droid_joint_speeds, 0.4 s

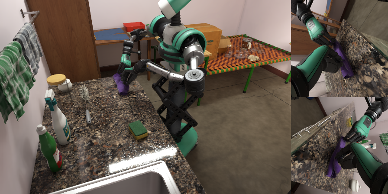R joints 49 60 -59 136 58 -52 -30, 389 -59 201, 51 2 -86, -2 100 1, 0, tips 13 51 120, 23 55 126, 4 58 127, -13 49 122, -28 51 109. L joints 63 68 -73 137 61 -44 -27, 388 83 200, 51 0 -86, 0 100 -1, 0, tips 16 -44 123, 20 -56 127, 3 -52 126, -12 -47 122, -28 -49 109. Torso joints 295. Base. Camera 606 1126 826, -26 -78 -57, -95 32 -1

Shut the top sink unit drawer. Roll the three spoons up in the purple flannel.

[-0.38, 0.14, -0.09, 0.19, -0.91, 0.32, 0.21, 1.00, 0.000, 0.000, 0.000, 0.000, 0.000, 0.000, 0.000, 0.000, 0.000, 0.000, 0.000, 0.000, 0.000, 0.000, 0.000, -0.39, 0.13, -0.08, 0.20, -1.09, 0.27, 0.38, 1.00, 0.000, 0.000, 0.000, 0.000, 0.000, 0.000, 0.000, 0.000, 0.000, 0.000, 0.000, 0.000, 0.000, 0.000, 0.000, 0.000, 0.000, 0.000, 0.000]
